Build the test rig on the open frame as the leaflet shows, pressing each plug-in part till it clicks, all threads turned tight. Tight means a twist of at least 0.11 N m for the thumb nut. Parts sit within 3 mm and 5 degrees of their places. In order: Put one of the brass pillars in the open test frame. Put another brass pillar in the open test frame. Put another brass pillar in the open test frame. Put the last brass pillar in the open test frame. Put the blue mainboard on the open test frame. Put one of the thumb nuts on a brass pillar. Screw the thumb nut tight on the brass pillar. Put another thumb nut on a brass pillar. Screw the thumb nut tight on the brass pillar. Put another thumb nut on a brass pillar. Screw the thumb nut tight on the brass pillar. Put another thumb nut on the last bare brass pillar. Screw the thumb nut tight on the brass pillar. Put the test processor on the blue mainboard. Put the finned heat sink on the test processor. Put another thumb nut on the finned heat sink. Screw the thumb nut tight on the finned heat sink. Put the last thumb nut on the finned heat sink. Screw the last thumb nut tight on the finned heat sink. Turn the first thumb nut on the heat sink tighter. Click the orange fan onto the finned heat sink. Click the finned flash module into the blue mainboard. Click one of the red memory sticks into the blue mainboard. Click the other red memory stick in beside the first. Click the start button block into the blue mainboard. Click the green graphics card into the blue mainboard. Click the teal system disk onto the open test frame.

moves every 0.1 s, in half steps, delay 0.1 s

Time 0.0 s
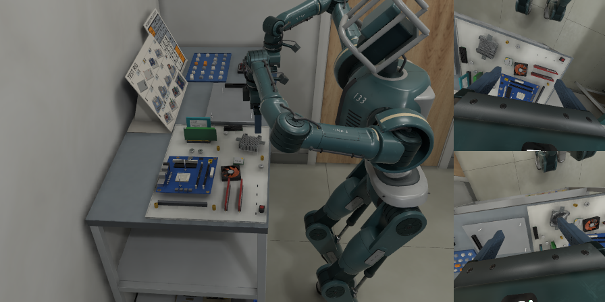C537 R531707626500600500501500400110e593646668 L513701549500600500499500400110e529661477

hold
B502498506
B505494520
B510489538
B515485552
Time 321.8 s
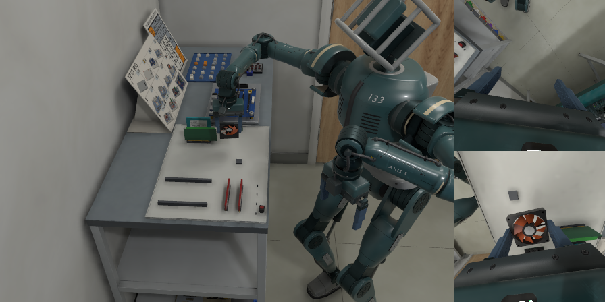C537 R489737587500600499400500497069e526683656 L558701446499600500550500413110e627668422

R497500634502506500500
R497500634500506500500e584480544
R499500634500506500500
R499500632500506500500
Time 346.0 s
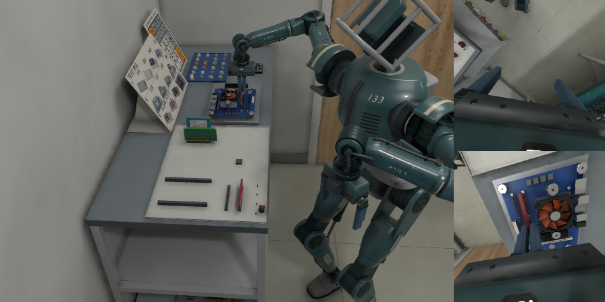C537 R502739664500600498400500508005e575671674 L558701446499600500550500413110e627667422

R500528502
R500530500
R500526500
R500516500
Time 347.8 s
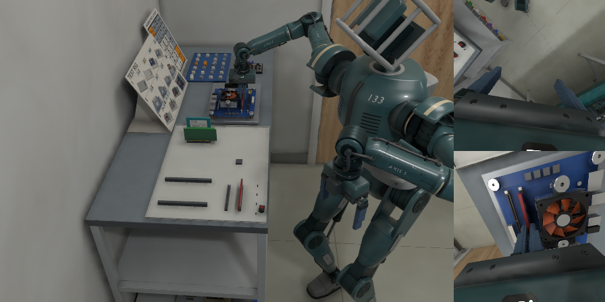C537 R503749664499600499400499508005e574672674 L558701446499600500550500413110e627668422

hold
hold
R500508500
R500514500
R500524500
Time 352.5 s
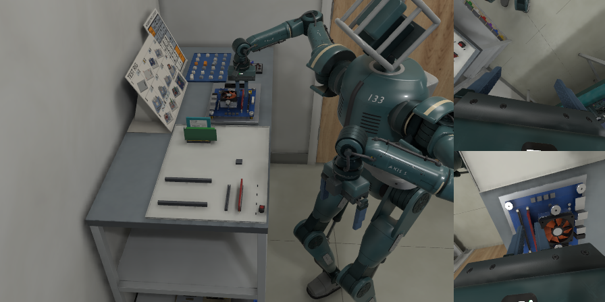C537 R502739651499600498400499508022e573671674 L558701446499600500550500413110e627667422

R495500370
R495502370
R495502370
R495500370
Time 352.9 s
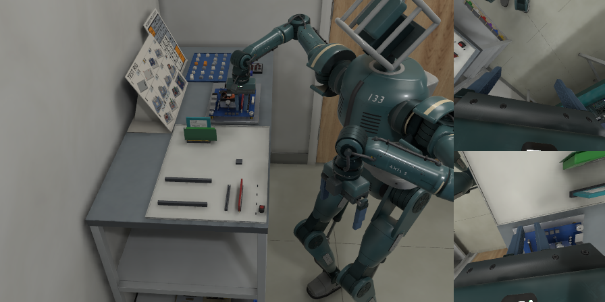C537 R501739627499600499400500508022e558674672 L558701446499600500550500413110e627667422

R495500370
R497500370
R497500372
R497500372
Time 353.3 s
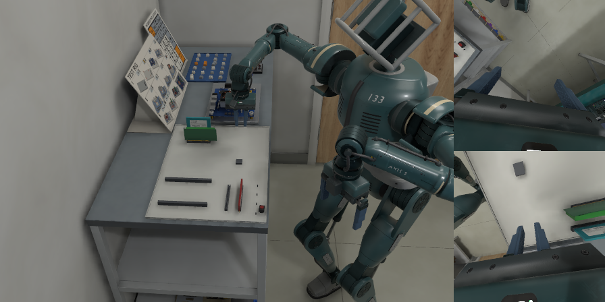C537 R500739597500600499400500508022e535680663 L558701446499600500550500413110e627667422

R495502370
R495500368500500500500e408528393
R497500370e420518384
R497500370500500500500e431512377
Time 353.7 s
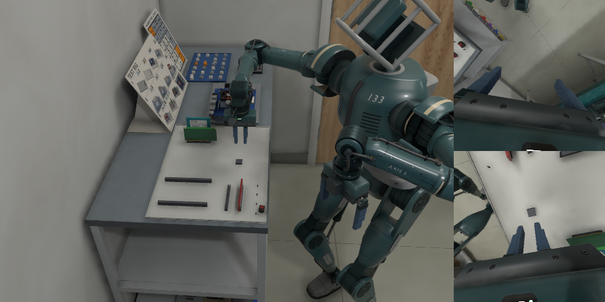C537 R499739569500600499400500508022e514687643 L558701446499600500550500413110e627667422

R497500372e445512375
R497500374
R498502384
R499510400
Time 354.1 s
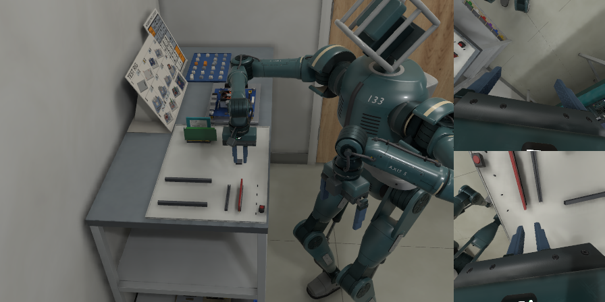C537 R498739542500600500400500508022e502690617 L558701446499600500550500413110e627668422

R498528424
R497542446500500500500
R498540470
R499530488
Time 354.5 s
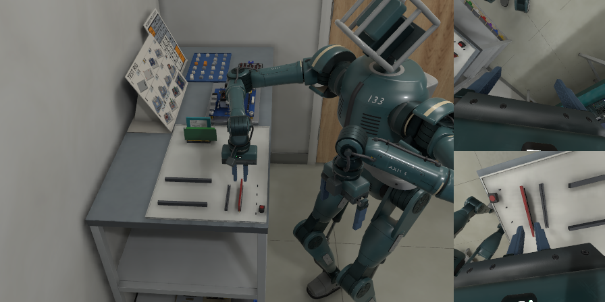C537 R498743526500600500400500508022e499693600 L558701446499600500550500413110e627668422

R500518498
R500508500
hold
hold
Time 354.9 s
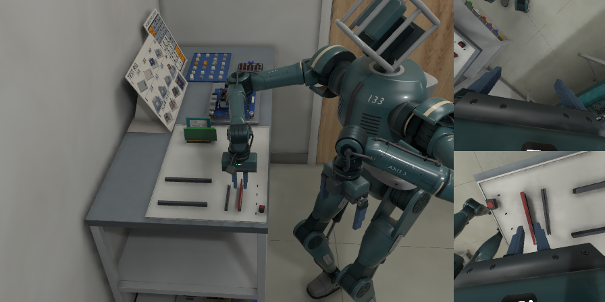C537 R497748523500600500400500508022e500695598 L558701446499600500550500413110e627668422

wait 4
R500498500
hold
hold
hold
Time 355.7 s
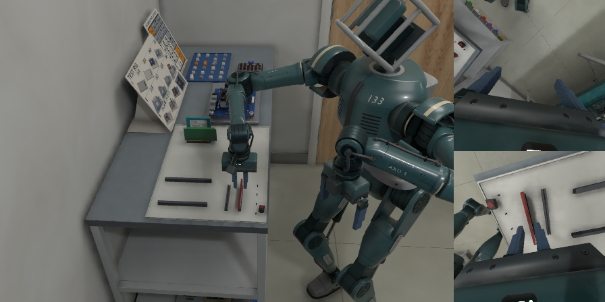C537 R498748523500600500400500508022e500695598 L558701446499600500550500413110e627668422

R500506500
R500516500
R500528500
R500534500
R500528500
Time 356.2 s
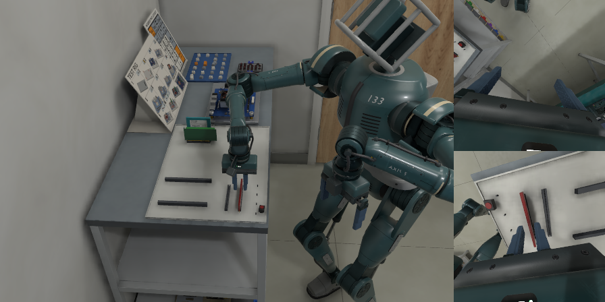C537 R497751523500600500400500508022e500696598 L558701446499600500550500413110e627668422

R500520500
R500512500
hold
hold
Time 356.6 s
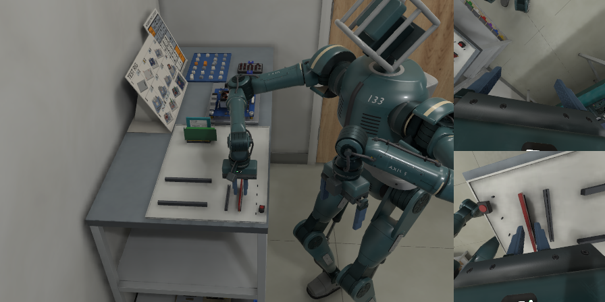C537 R497756523500600500400500508022e500698598 L558701446499600500550500413110e627668422

R500500500500500500478
hold
hold
hold
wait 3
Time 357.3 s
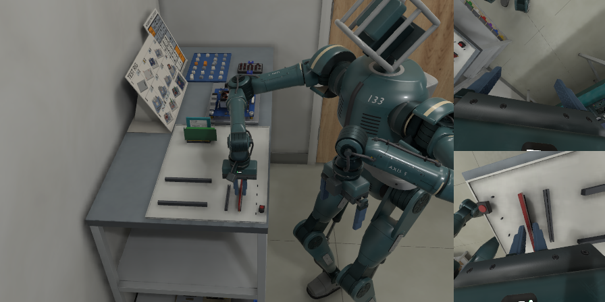C537 R497756523500600500400500508011e500698598 L558701446499600500550500413110e627668422

hold
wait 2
R500488500
R500472502
R501450510
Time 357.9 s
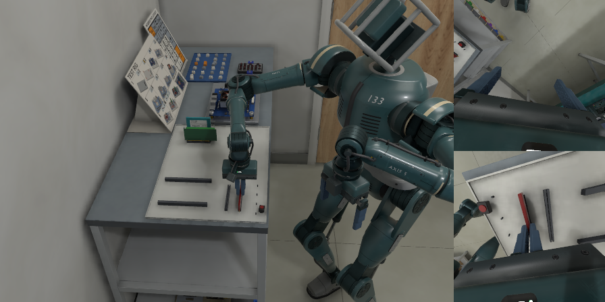C537 R497756523500600500400500508005e500698598 L558701446499600500550500413110e627668422

R501438520
R502442544
R506462570
R507482596
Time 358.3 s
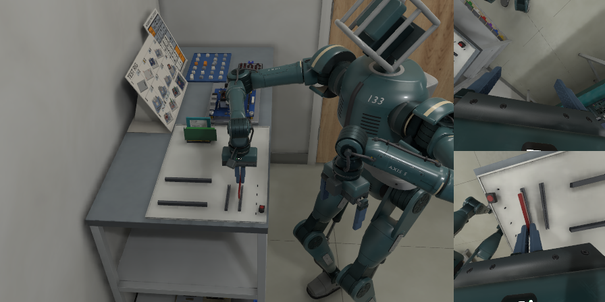C537 R498745527500600500400500508005e500693603 L558701446499600500550500413110e627668422

R508494618
R509500630
R509500636
R509502638
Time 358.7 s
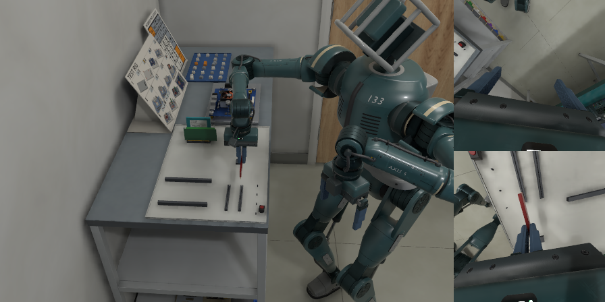C537 R500742552500600500400500508005e505691627 L558701446499600500550500413110e627668422

R511502636
R511500636
R509498636
R509500638
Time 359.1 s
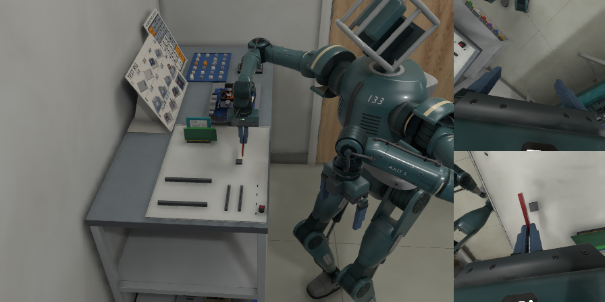C537 R502742581500600500400500508005e522686653 L558701446499600500550500413110e627668422

R509500638
R511500638
R511500638e620462544
R511500638e616472532
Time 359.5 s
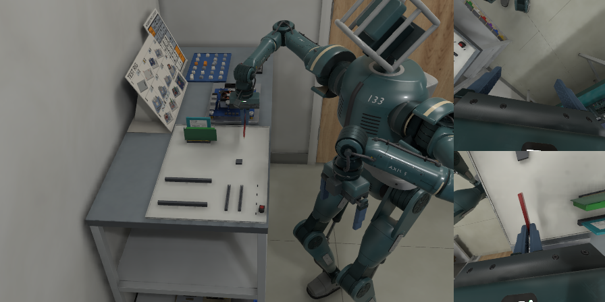C537 R504742609500600499400500508005e548676669 L558701446499600500550500413110e627668422

R509500638
R511500638
R511500634
R510500622e558492501
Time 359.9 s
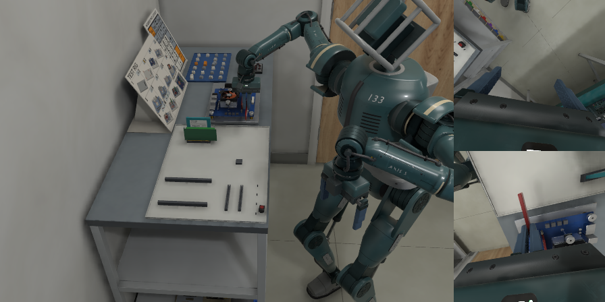C537 R507742638500600499400500509005e571670674 L558701446499600500550500413110e627668422

R507500604502498500500
R506502578
R505506552
R501514526
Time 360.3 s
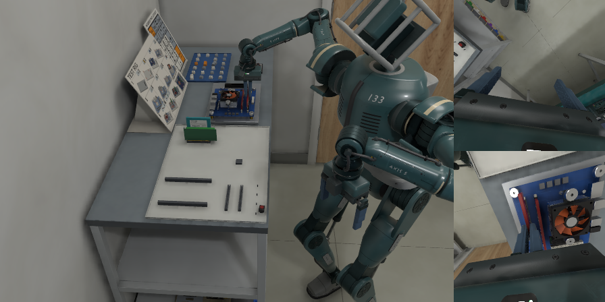C537 R509743660500600499400500508005e580669674 L558701446499600500550500413110e627667422

R501518510
R500514502
R500508500
hold
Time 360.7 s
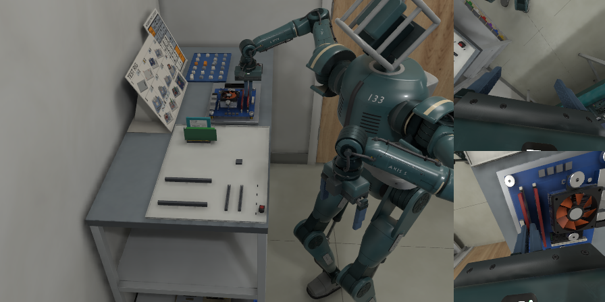C537 R509746664500600500400500508005e580669674 L558701446499600500550500413110e627667422

hold
hold
R500504498
R500508498
R500510500
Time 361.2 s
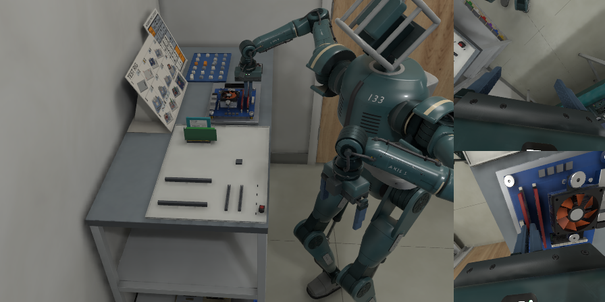C537 R509746664500600500400500508005e580669674 L558701446499600500550500413110e627667422

R500508500
R500508500
R500506500
R500506500
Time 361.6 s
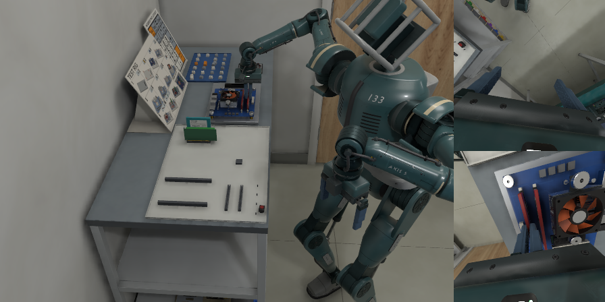C537 R509748664500600500400500508005e579669674 L558701446499600500550500413110e627667422

R500506500
R500506500
hold
hold
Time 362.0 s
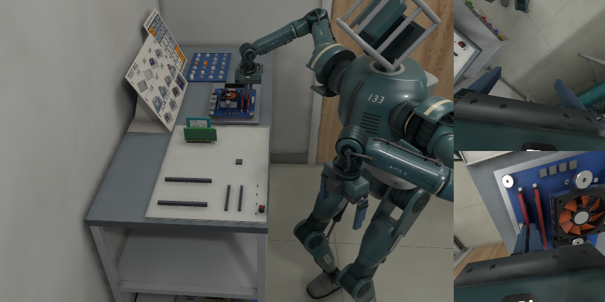C537 R509749664500600499400500508005e579669674 L558701446499600500550500413110e627667422

R500508500
R500514500
R500524500500500500500e500512502
R500534500e496514502
R500540500e490506501
R500542500e488504501
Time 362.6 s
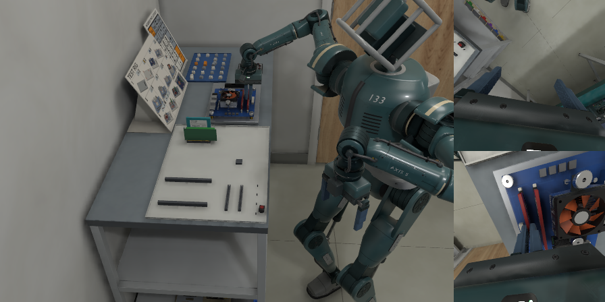C537 R509750664499600500400499508005e579670674 L559701445499600500550501413110e627667422

R500544500
hold
hold
hold
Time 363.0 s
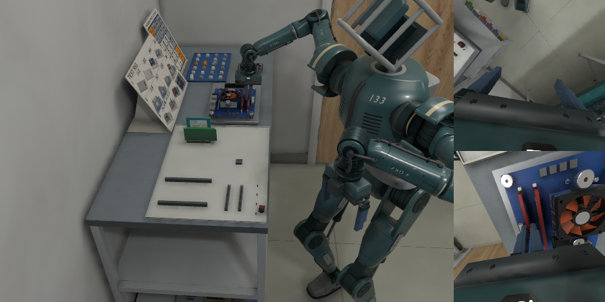C537 R509750664499600500400499508005e579670674 L559701445499600500550501413110e627668422

R500530500
R500520500
R500510500
R500500500
R500498500
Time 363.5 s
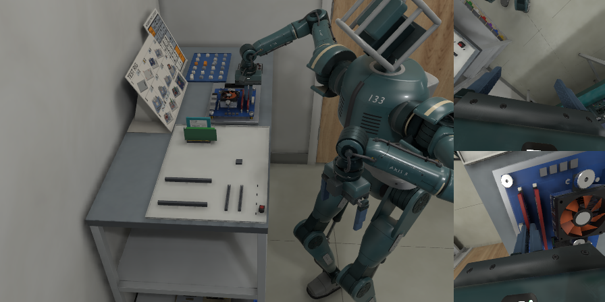C537 R509750664499600500400499508005e579670674 L559701445499600500550500413110e627668422

R500494500
hold
hold
R500494500500500500510
R500494500500500500509
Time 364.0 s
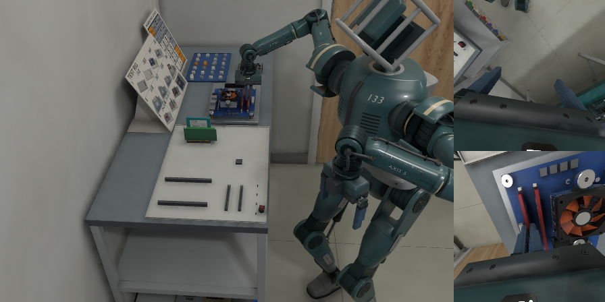C537 R509750664500600500400500508005e579669674 L558701446499600500550500413110e627668422

hold
R500500500498500500500
hold
hold
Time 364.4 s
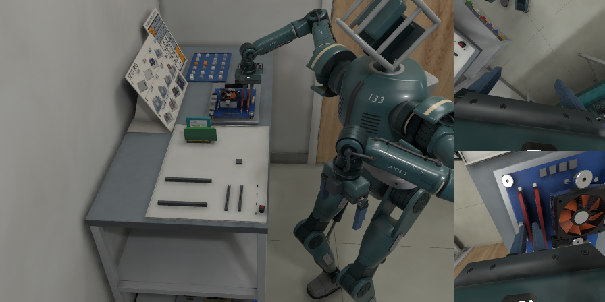C537 R509749664500600500400500508014e579669674 L558701446499600500550500413110e627667422

hold
hold
R500490498
R500478498
R502474500
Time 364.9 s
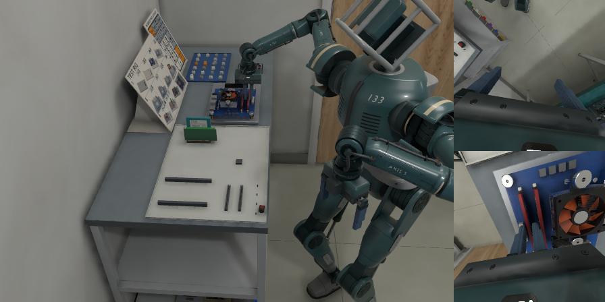C537 R509749664500600499400500508014e579669674 L558701446499600500550500413110e627668422

R502478496500500500517
R499488482
R500496466e494506500
R501500442500502500500e488506501
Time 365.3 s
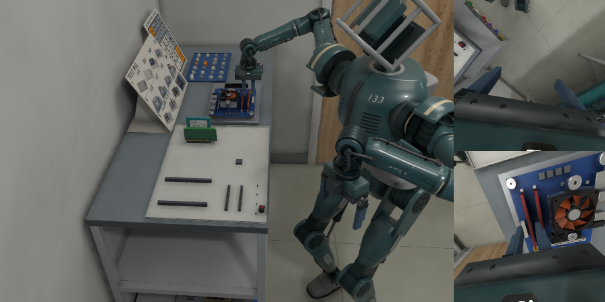C537 R509744662499600499400499508029e581668674 L558701446499600500550500413110e627668422

R502500418e480506501
R502502394500502500500e468504502
R504500378500502500500e452506501
R505500370500502500500e438512499
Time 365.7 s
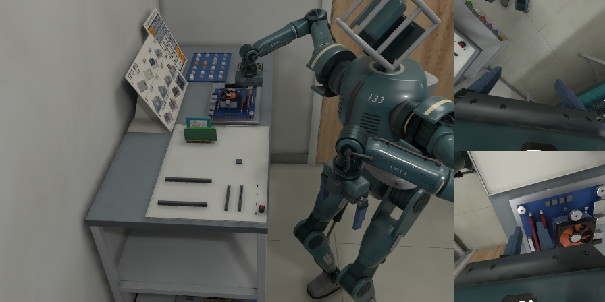C537 R509744646499600500400500509031e576669674 L558701446499600500550500413110e627667422

R505500370500504500500e422518494
R503500368e403526487
R503502368498504500500e390532474
R503502366
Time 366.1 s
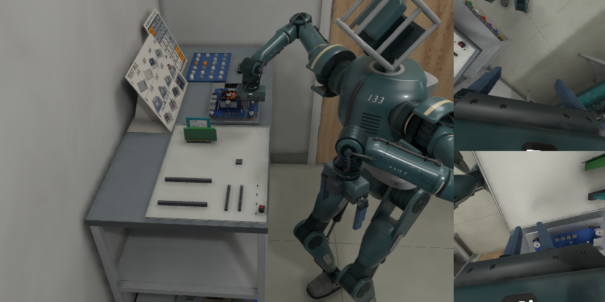C537 R511744618500600500401500511031e560673673 L558701446499600500550500413110e627667422

R507502367
R505498368498504500500
R505500368
R505500368e382536392
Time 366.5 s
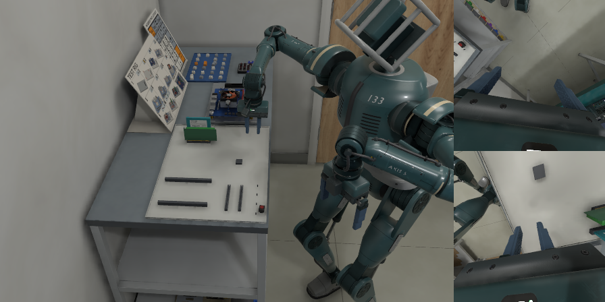C537 R511744590499600500401500513031e533682662 L558701446499600500550500413110e627668422

R507500365500502498500
R507500367500504500500
R507502367
R505500368498502500500
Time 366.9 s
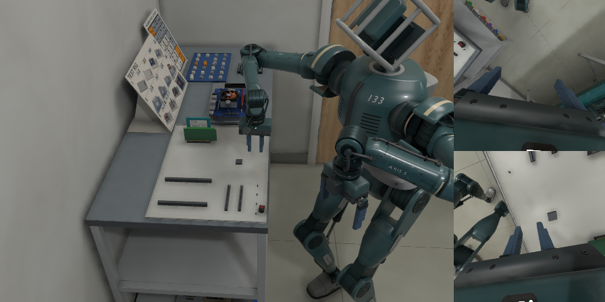C537 R512744562500600501401500515031e510689637 L558701446499600500550500413110e627668422

R507498367
R507498367498502500500
R507500371
R506502382498502500500
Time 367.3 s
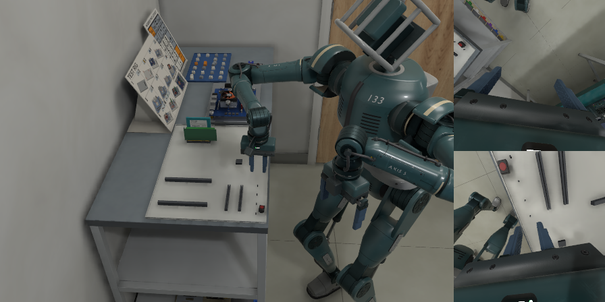C537 R513744534500600500401500517031e500693608 L558701446499600500550500413110e627668422

R505504396498502500500
R504518420500502500500
R503530444
R500534468
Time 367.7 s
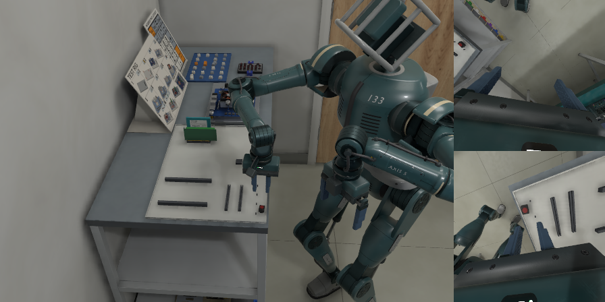C537 R514745512500600501402500518031e501695585 L558701446499600500550500413110e627668422

R499530486498500500500
R500518498
R500508500
hold
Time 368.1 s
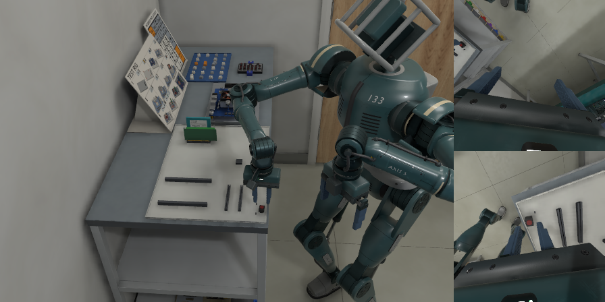C537 R514751508501600500402501519031e502698582 L558701446499600500550500413110e627668422

hold
hold
R500506500500502500500
R500516500500504500500
R500528500500504500500
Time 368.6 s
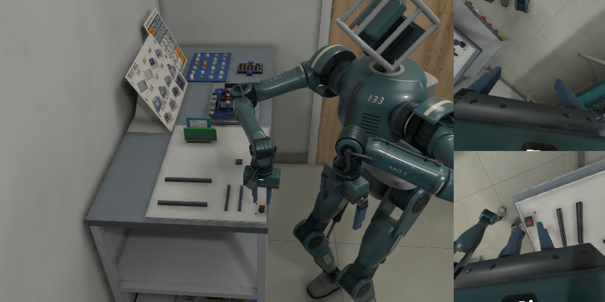C537 R514751508500600500402500519031e502698582 L558701446499600500550500413110e627668422

R500534500
R500530500
R500520500
R500510500
